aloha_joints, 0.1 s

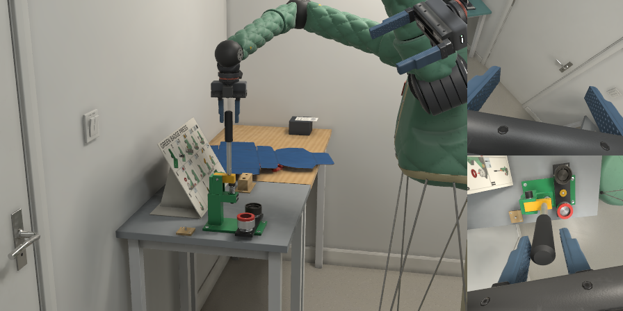R joints 107 33 -107 111 -79 78 159, 699 -38 375, 0 1 -100, -100 -10 0, 38. L joints 154 9 72 128 90 96 -104, 219 763 703, 88 24 -40, 41 -82 41, 110. Torso joints 806. Base. Camera 235 1937 842, 21 -94 -28, -98 -22 -1
[2.693, 0.161, 1.251, 2.233, 1.575, 1.673, -1.811, 1.00, 1.867, 0.572, -1.863, 1.937, -1.387, 1.355, 2.781, 0.34, 0.806, 0.000, 0.000, 0.000]

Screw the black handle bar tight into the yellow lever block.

[2.694, 0.161, 1.251, 2.233, 1.574, 1.674, -1.810, 1.00, 1.841, 0.578, -1.831, 1.936, -1.398, 1.382, 2.324, 0.34, 0.805, 0.000, 0.000, 0.000]
